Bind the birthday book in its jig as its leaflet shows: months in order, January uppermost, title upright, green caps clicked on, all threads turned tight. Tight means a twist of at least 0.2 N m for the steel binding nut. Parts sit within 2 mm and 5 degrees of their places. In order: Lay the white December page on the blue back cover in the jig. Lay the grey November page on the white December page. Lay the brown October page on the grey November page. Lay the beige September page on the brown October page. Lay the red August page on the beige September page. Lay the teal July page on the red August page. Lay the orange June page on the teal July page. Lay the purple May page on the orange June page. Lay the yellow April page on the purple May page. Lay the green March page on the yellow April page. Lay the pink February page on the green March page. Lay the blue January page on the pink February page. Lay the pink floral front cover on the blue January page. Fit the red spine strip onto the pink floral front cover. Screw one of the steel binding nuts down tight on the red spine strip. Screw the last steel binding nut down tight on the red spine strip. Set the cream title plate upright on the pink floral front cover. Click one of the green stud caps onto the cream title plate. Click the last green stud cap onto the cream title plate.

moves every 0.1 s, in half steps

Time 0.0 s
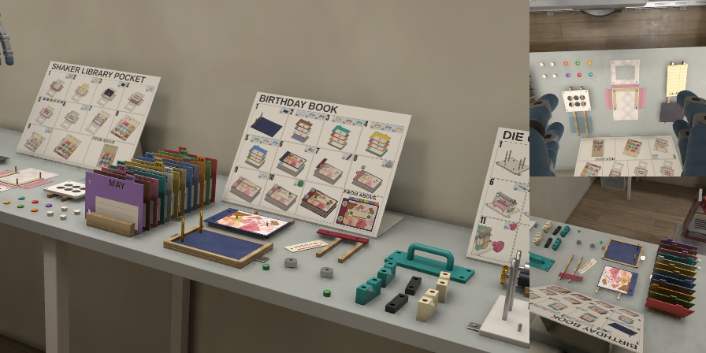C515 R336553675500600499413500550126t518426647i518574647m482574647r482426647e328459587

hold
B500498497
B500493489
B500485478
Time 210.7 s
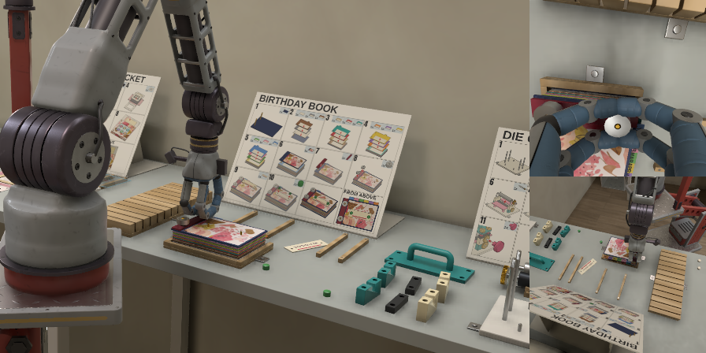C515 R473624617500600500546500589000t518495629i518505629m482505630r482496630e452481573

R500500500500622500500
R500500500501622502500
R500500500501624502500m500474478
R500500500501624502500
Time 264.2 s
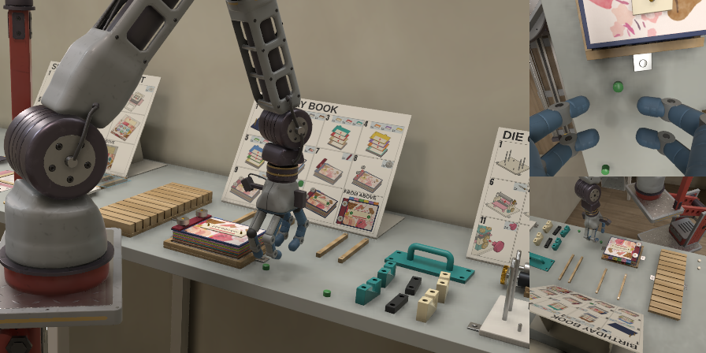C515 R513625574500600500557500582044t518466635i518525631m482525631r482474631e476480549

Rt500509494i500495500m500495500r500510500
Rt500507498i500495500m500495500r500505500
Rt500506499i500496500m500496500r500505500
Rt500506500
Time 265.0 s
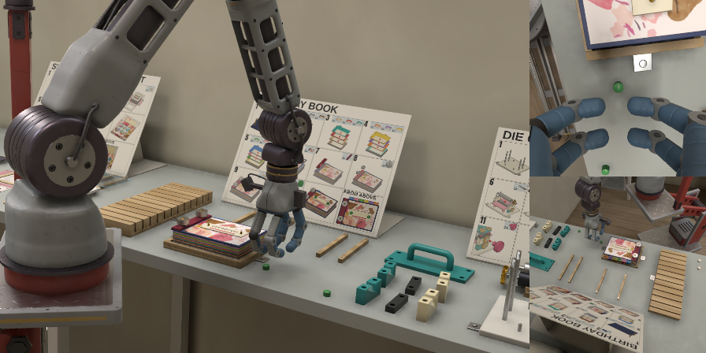C515 R513625574500600500557500582020t518481631i518517631m482517631r482482631e476480549

R500506500t500501500i500500499m500500499r500501500
R498524504t500501500i500501500m500501500r500499500
R496542505
R495546503
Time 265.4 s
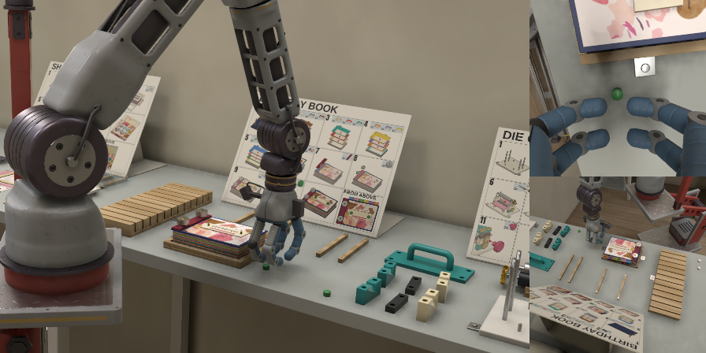C515 R512631575500600500557500582019t518483631i518517630m482517630r482483630e479482552

R497538502
R498530501
R498522501
R500510500
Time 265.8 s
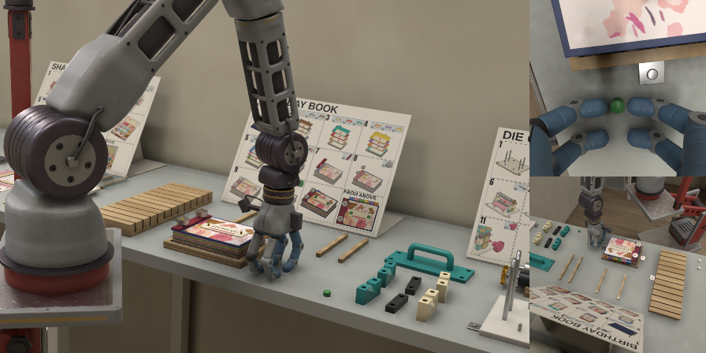C515 R512636575500600500557500582018t518483630i518517630m482517630r482482630e483487555

hold
R500504500t500499501
Rr500500501
Rt500501501i500499501m500499501r500501501
Rt500504501i500496501m500496501r500504501
Rr500505500
Rt500504500i500495500m500495500r500505500
Rt500503500i500496500m500496500r500504500
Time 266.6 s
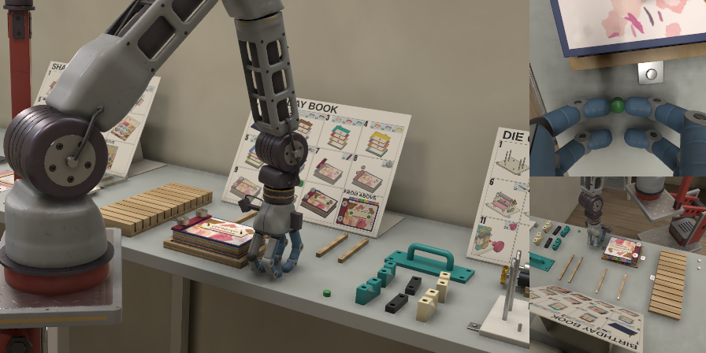C515 R512636575500600500557500582012t518486630i518514631m482514631r482487630e483487555

Rt500503498i500493497m500494497r500506497
Rt500510493i500483489m500485490r500515490
Rt500516488i500474481m500477481r500523482
Rm500481485r500519486
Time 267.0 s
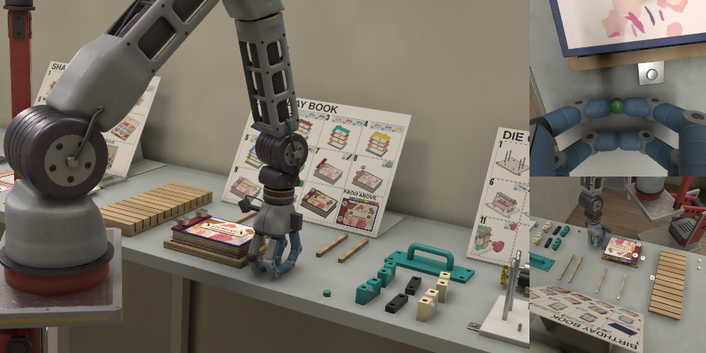C515 R512637575500600500557500582009t518488629i518513629m482506626r482494626e483487555

R500496500t500516490i500474483m500482488r500518489
R498480501t500515491i500476485m500483490r500516490
R492446506t500514492i500478486m500485491r500514492
R483418514t500511493i500481488m500488493r500511493
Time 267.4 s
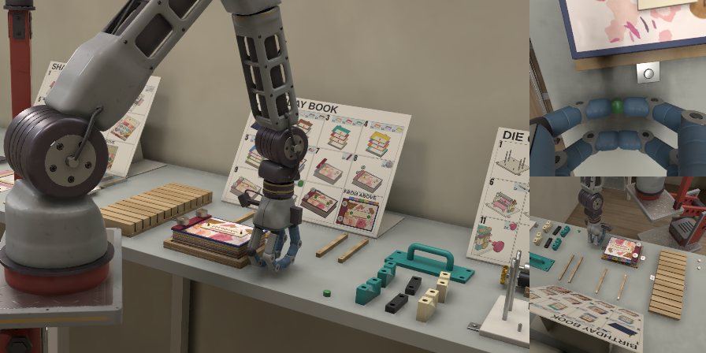C515 R512634575500600500557500582008t518488630i518512630m482506627r482495627e480483553

R470414527t501509495i500485491m500492495r500508496
R458428541t501507496i500488493m500495497r500505497
R439456556t500505497i500490495m500497498r500503499
R425482568t500504498i500491496m500498499r500501500
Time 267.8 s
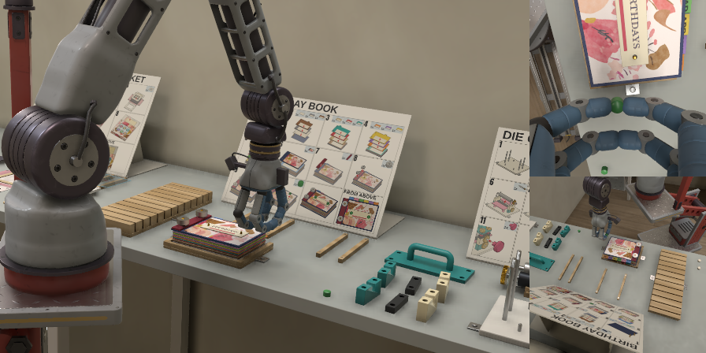C515 R503617584501600500557500582009t519488630i518512630m482506628r482495627e465474550

R421500573501500502500i500492496m500499499
R425508568i500493496r500501500
R439520556r500501499
R456528539m500498499
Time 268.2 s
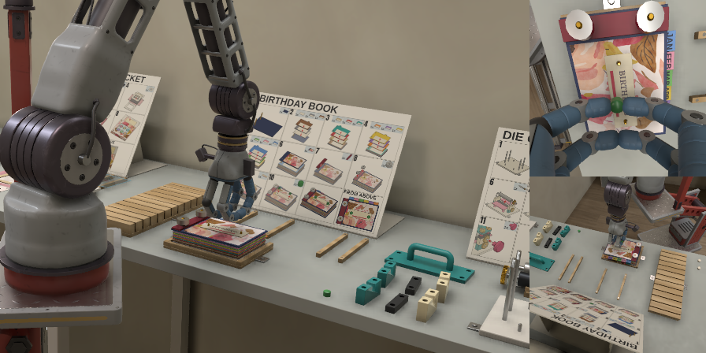C515 R487618598501600500557500582009t519487630i518512631m482507628r482494628e458475559

R477520520
Rt500505497i500492496m500497499r500502499
Rt500506497i500491496r500503499
Ri500491495m500496498
